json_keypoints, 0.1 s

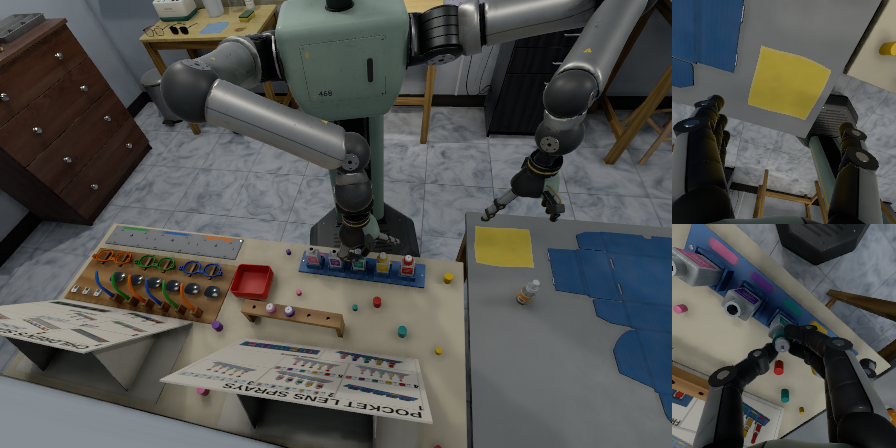R 486 5 855, -1 0 -100, -50 86 0, 10, tips 0 -15 144, 23 9 146, 0 12 146, -23 95 136. L 419 393 890, -1 0 -100, 4 -100 0, 126, tips 0 76 145, 23 -74 147, 0 -74 147, -23 -74 147. Base. Camera 916 24 1557, -60 -9 -79, 1 99 -12
{"right": {"points": [486.1, 5.3, 975.1, 493.0, -7.5, 855.1, 478.0, 18.2, 855.2], "thumb": [0.0, -15.4, 143.6], "index": [23.0, 8.7, 146.0], "middle": [0.0, 12.1, 145.7], "ring": [-23.0, 94.5, 136.1]}, "left": {"points": [419.3, 392.5, 1009.8, 421.8, 320.0, 889.5, 415.3, 465.9, 890.1], "thumb": [0.0, 75.7, 144.9], "index": [23.0, -74.0, 146.6], "middle": [0.0, -74.0, 146.6], "ring": [-23.0, -74.0, 146.6]}, "base": [0.0, 0.0, 0.000]}

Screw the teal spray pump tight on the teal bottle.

{"right": {"points": [488.0, 2.9, 975.2, 489.8, -6.8, 855.2, 484.8, 12.9, 855.3], "thumb": [0.0, 3.9, 134.0], "index": [23.0, -7.3, 138.2], "middle": [0.0, -3.8, 138.8], "ring": [-23.0, 90.9, 139.1]}, "left": {"points": [419.2, 392.6, 1009.7, 421.7, 320.1, 889.4, 415.2, 466.1, 890.0]}, "base": [-0.1, -0.1, 0.000]}
